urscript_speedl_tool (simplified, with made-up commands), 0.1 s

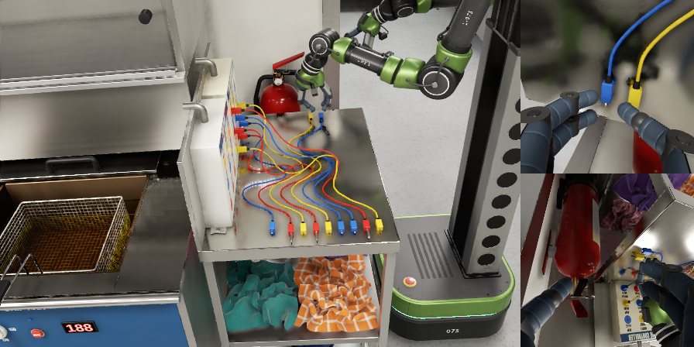R 240 735 1618, -62 73 -29, 42 0 -91, 71, tips 0 -45 145, 12 44 147, -12 44 147. L 116 831 1448, 22 96 16, -98 22 2, 20, tips 0 20 146, 12 -18 147, -12 -17 147. Base. Camera 878, -5 60 80, 100 9 0

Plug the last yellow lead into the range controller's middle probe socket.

right: speedl(in_tool([0.000, 0.000, 0.000, 0.00, 0.00, 0.00]), a=5)
right: rq_move(110)
right: set_thumb([0.000, 0.000, 0.000])
right: set_index([0.000, 0.000, 0.000])
right: set_middle([0.000, 0.000, 0.000])
left: speedl(in_tool([0.010, 0.053, -0.043, -0.43, 0.02, 0.07]), a=5)
left: rq_move(217)
left: set_thumb([0.000, 0.000, 0.000])
left: set_index([0.000, 0.000, 0.000])
left: set_middle([0.000, 0.000, 0.000])
set_base([0.000, 0.000, 0.00])
